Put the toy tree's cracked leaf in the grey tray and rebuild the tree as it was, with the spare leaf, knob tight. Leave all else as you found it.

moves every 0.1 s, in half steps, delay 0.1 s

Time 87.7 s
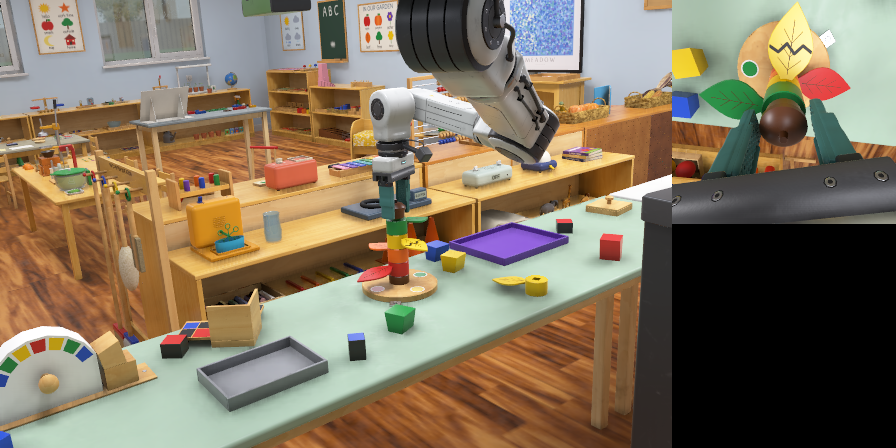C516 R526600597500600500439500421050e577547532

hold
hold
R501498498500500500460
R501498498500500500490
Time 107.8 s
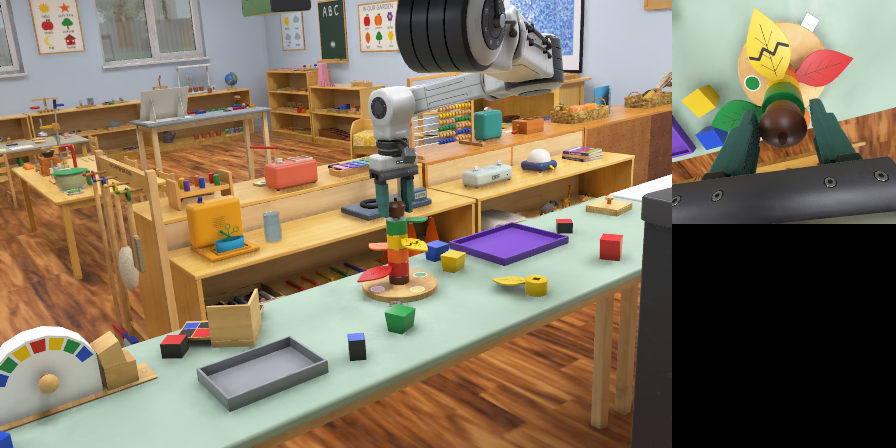C516 R526599597500600500411500455050e583521540

hold
hold
R500500500500544500500
R500500500500590500500
R498500499500612500500
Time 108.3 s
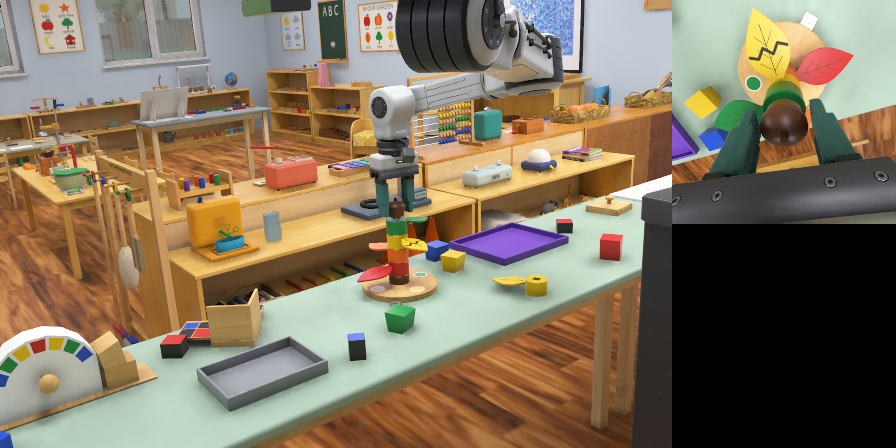C516 R526599597500600500407500464050e583521540

R500498500500614500500e501514496
R500498500500614500500
R501500498500614500500
R501500498500614500500
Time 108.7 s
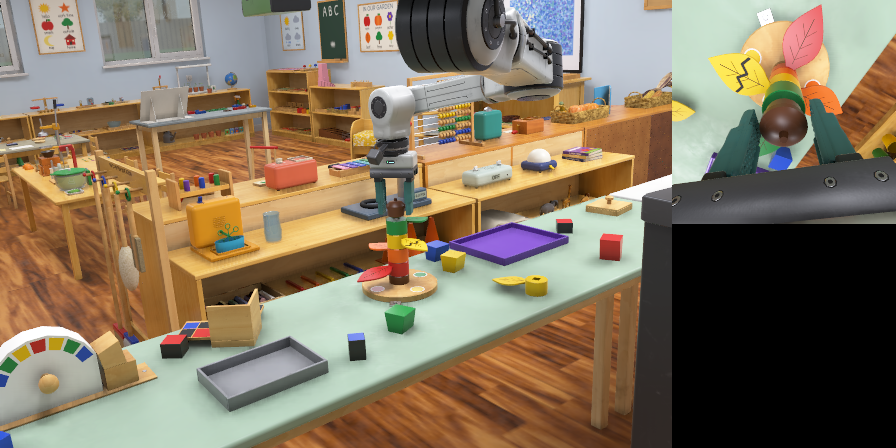C516 R526599597500600500410500543050e583523540

R500500500500614500500
R500500500500614500500
R500500500500614500500e499520494
R500498500500614500500
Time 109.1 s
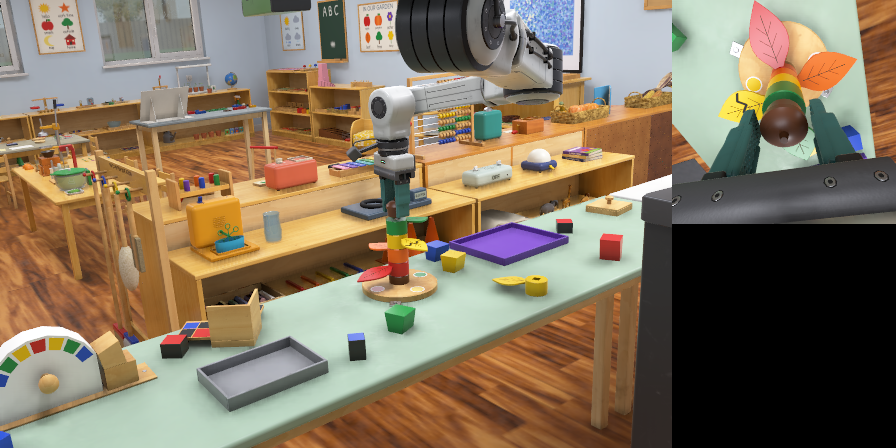C516 R526599597500600499469500595050e583525539

R500500500500614500500
R501498498501614498500
R501500498501614498500
R500500500502614501500
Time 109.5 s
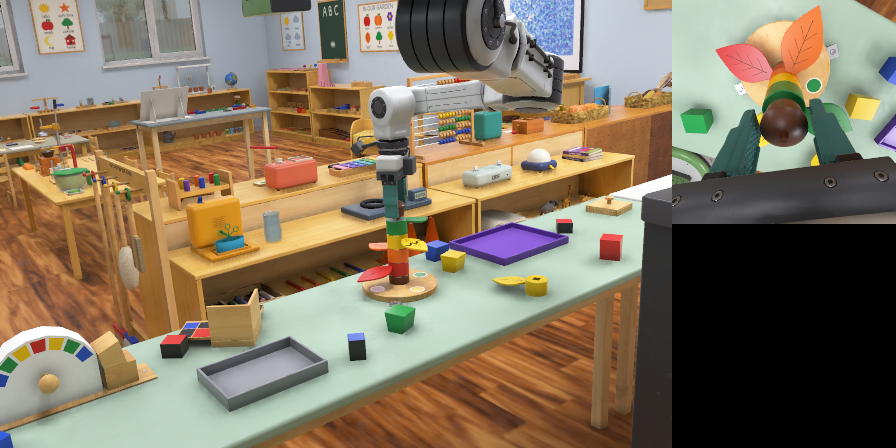C516 R526599597500600499548500588050e582528538

R500500500502614501500
R500498500500614500500e497522493
R498498499500614500500
R498500499500614500500
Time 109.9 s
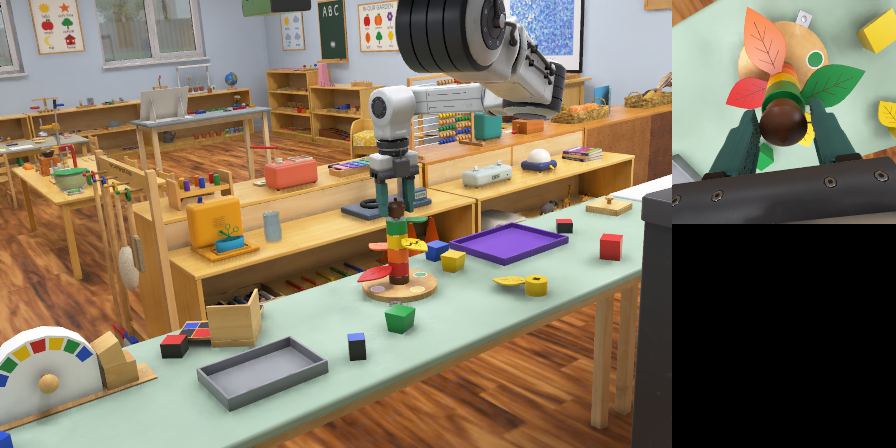C516 R526599597500600500597500525050e582531537

R500500500500612500500
R500500500500612500500
R500500500500614500500
R500498500500614500500e490526493
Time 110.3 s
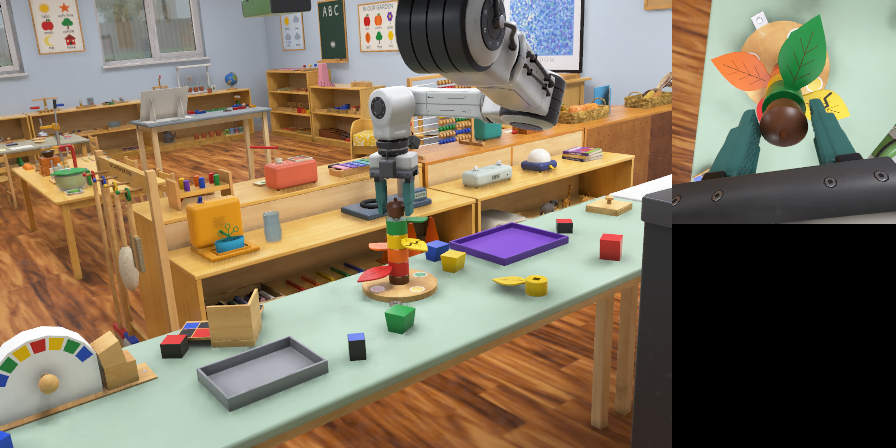C516 R526599597500600500585500447050e581535536

R500500500500606500500
R500500500500570500500
hold
hold
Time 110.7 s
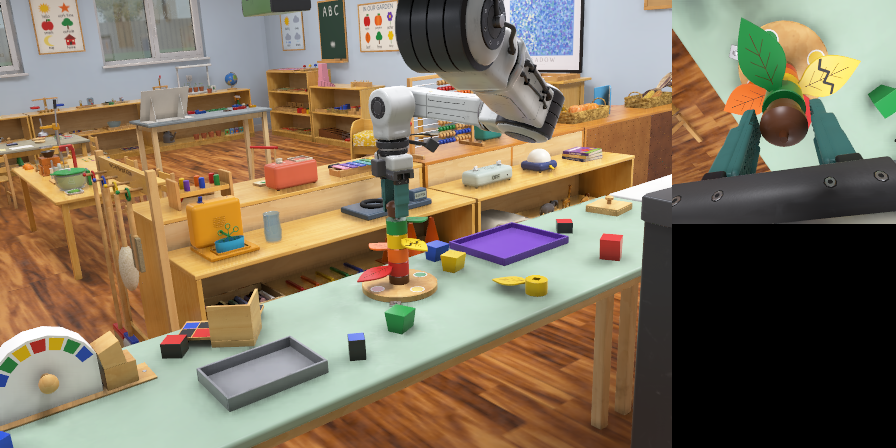C516 R526599597500600500531500405050e580539535

R500498500500500500460
R501498498500500500460
R501500498500500500460
R500500500500498500460
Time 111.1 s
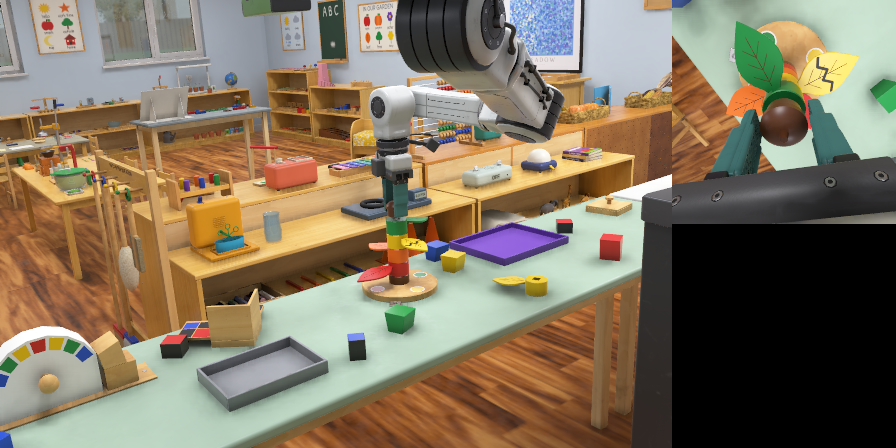C516 R526599597500600500529500404043e580539535

R498500499500498500460
hold
R498500499500494500500
R500500500500458500500
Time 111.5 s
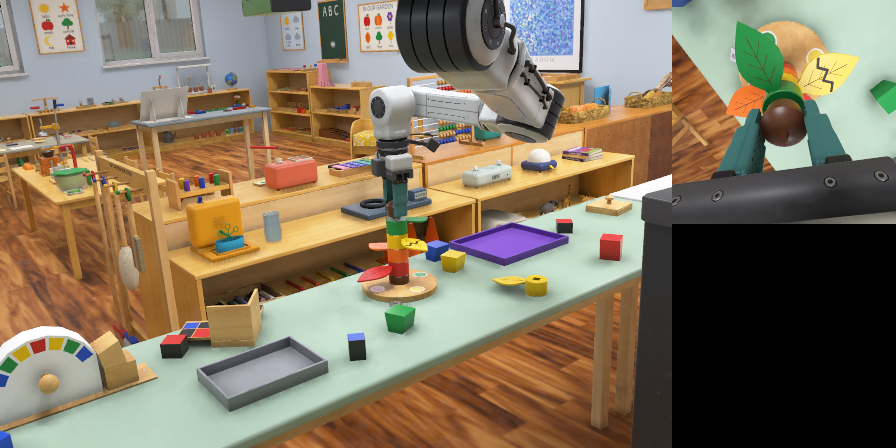C516 R526599597500600500530500404040e580539535

R500498500500418500500
R500498500500396500500
R500496500500392500500
R498496499500392500500
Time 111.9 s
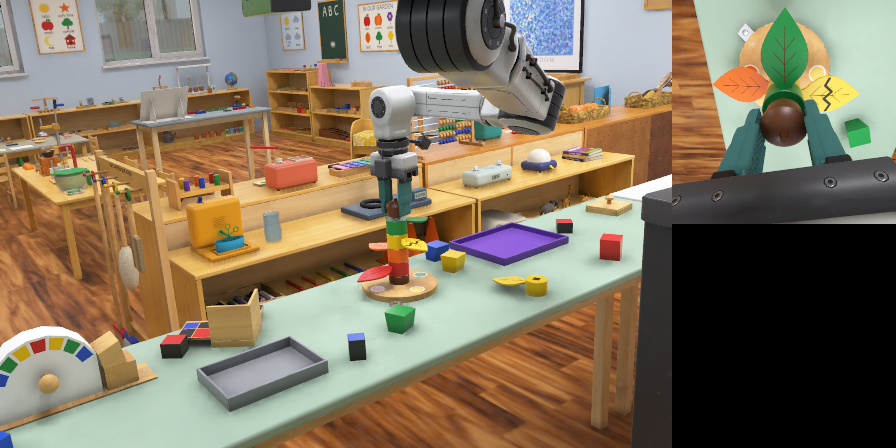C516 R526599597500600500577500436040e581536536

R498496499500392500500
R498494499500392500500
R501494498500392500500
R501494498500392500500e502486504
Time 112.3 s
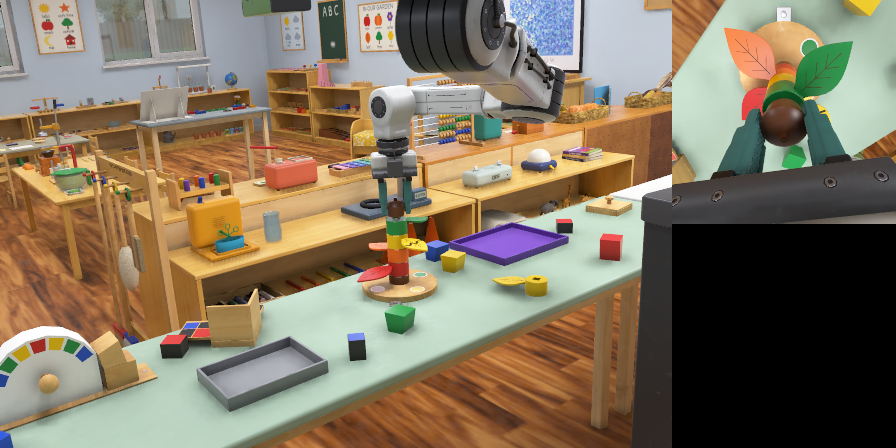C516 R526599597500600500600500507040e582532537

R501492498500392500500
R498492499500392500500
R500492500501398498500
R500498500500434500500
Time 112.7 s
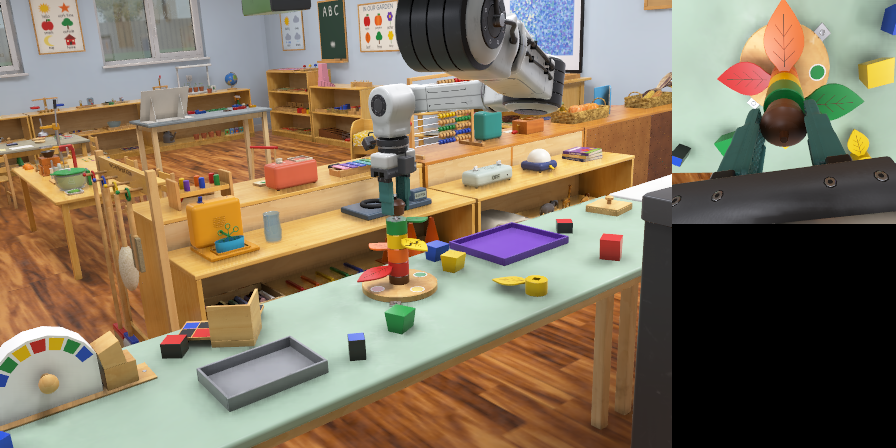C516 R526598597500600500566500575040e583528538

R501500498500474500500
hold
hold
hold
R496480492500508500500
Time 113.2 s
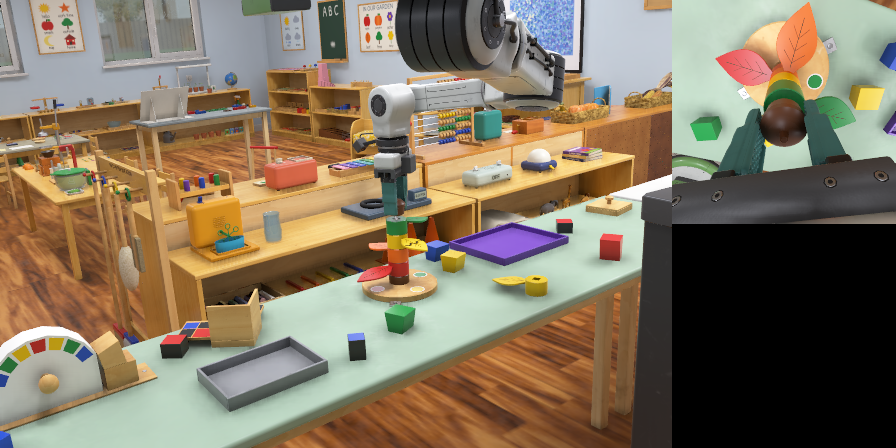C516 R526598597500600500550500587040e583527538

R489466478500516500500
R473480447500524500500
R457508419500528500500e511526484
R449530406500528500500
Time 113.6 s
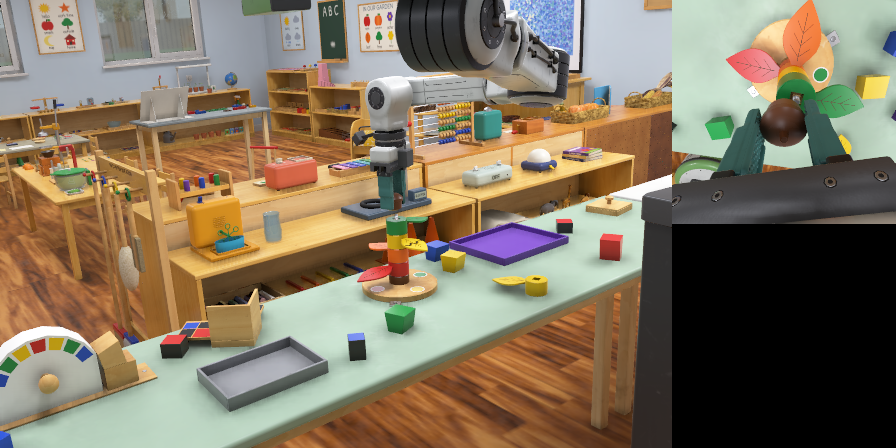C516 R523593592500600500558500581041e585526537

R447538405497528500500
R449544406497526500500
R450550407500526500500
R451554410500524500500
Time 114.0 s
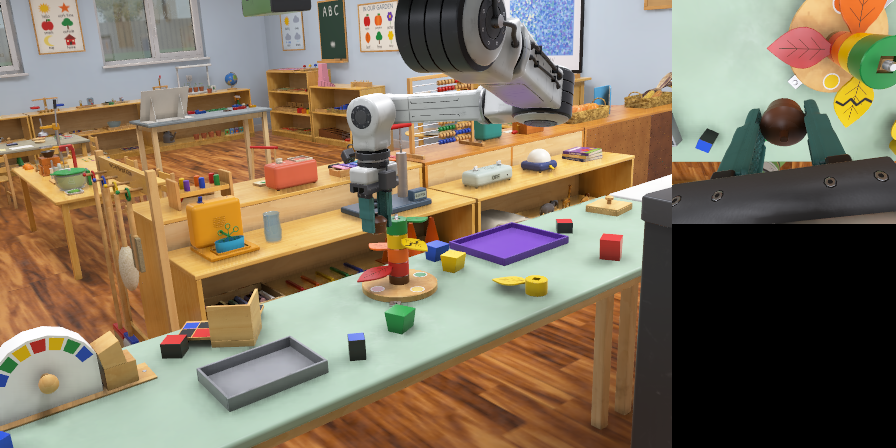C516 R513601573500600500573500568040e585534534

R453556414500524500500e479558481
R455564417500524500500
R459574425499524502500
R466584440499522502500
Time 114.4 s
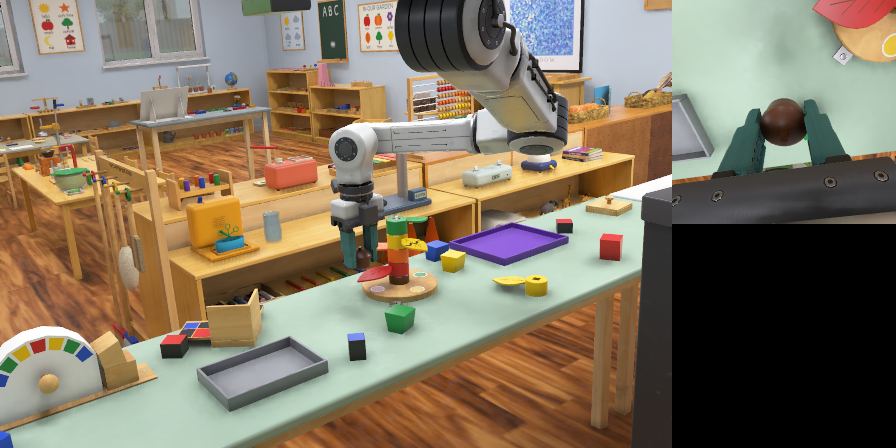C516 R503613555500600500584500554040e582546530

R475586456500518500500
R487572474500512500500
R494552488500508500500
R500526497
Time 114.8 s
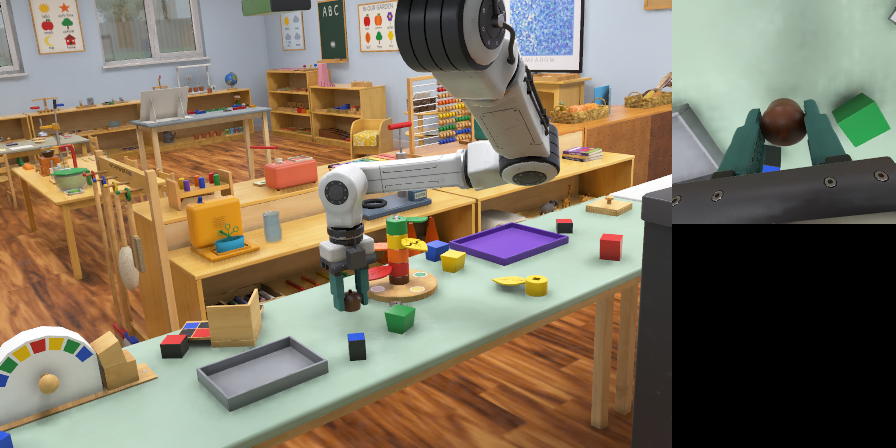C516 R497630545500600500590500543040e577556525

R501508498
hold
hold
hold
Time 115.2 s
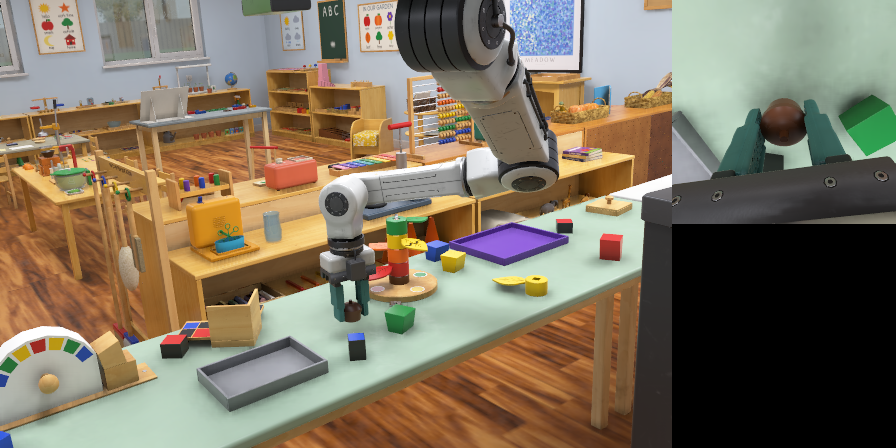C516 R497634544500600500591500541040e576558524

R501510498
R501520498
R500526497e495516489
R500524497
R501522498
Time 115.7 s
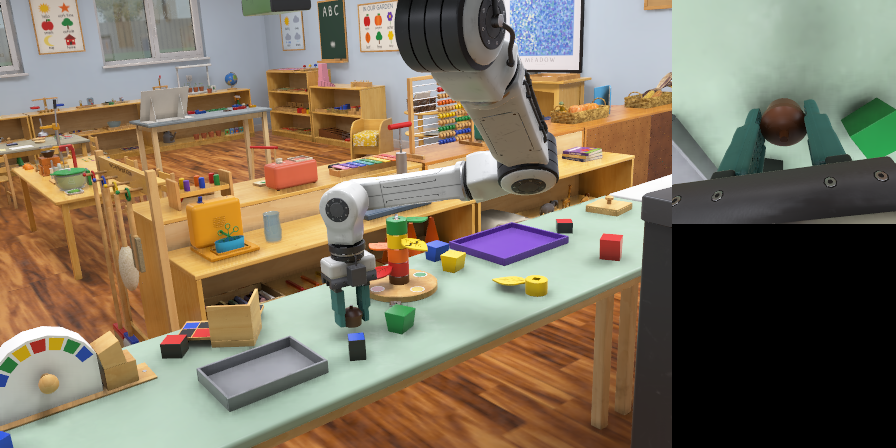C516 R497637544500600500591500541040e576559523

R502518501
R500510500
hold
hold
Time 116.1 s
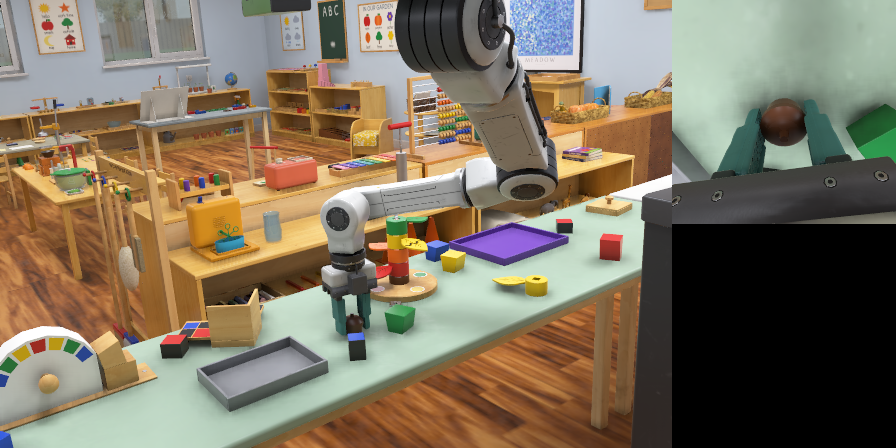C516 R498640544500600500591500541040e575561522

R500502500500500500518
hold
hold
hold
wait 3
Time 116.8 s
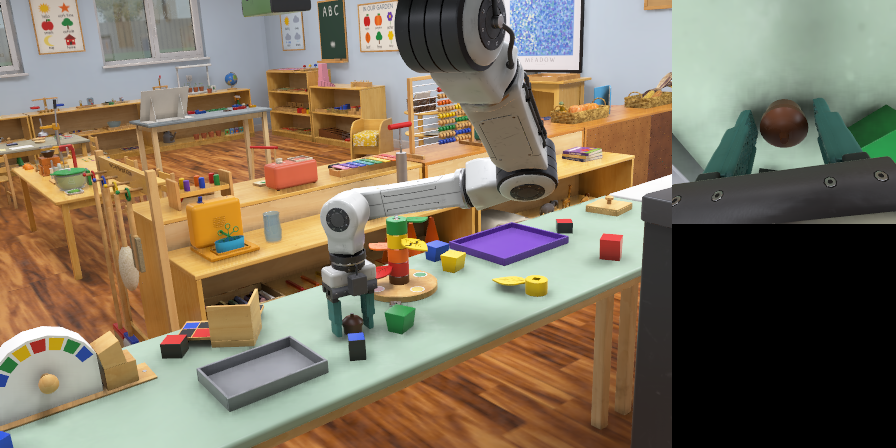C516 R498641544500600500591500541058e575561522

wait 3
R500476500
R500450500
R502422504502502501500
R505406511504504501500e522468513
